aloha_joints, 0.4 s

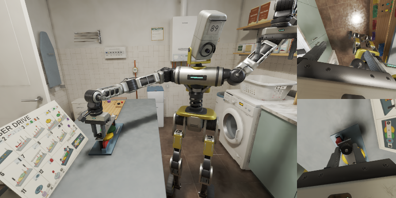R joints 79 37 -65 37 -110 94 -14, 583 -417 104, 0 0 -100, 20 -98 0, 36. L joints 24 141 12 103 149 -110 19, 229 332 465, 0 0 -100, 0 -100 0, 110. Torso joints 465. Base. Camera 1071 85 507, -87 -39 -32, -40 92 -3
[0.413, 2.453, 0.215, 1.798, 2.600, -1.919, 0.330, 1.00, 1.383, 0.641, -1.135, 0.638, -1.916, 1.640, -0.250, 0.33, 0.465, 0.000, 0.000, 0.000]

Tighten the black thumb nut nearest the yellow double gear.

[0.413, 2.453, 0.215, 1.798, 2.600, -1.919, 0.330, 1.00, 1.400, 0.645, -1.191, 0.640, -1.875, 1.627, -1.121, 0.33, 0.465, 0.000, 0.000, 0.000]
